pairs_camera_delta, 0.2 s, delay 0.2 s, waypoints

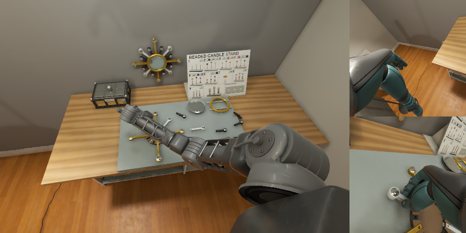R -178 47 922, -10 65 76, 59 -57 57, 6, tips 15 35 124, 24 56 126, 6 56 126, -10 43 56. L -404 250 279, 0 59 81, 93 30 -22, 96, tips 15 12 123, 21 -106 124, 4 -106 125, -13 -107 122. Base. Head -68 54. Camera 815, 0 -59 -81

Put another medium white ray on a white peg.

R: position x=-1 y=+6 z=+7 rotation rx=+3.7 ry=+5.5 rz=-3.5 grip=-6 thumb thumb_x=+1 thumb_y=+9 thumb_z=-2 index index_x=-1 index_y=-5 index_z=-2 middle middle_x=+0 middle_y=-5 middle_z=-2 ring ring_x=+0 ring_y=-1 ring_z=+0 | L: position x=+0 y=+0 z=+0 | base forward=+0 left=+0 turn_left=+0.0
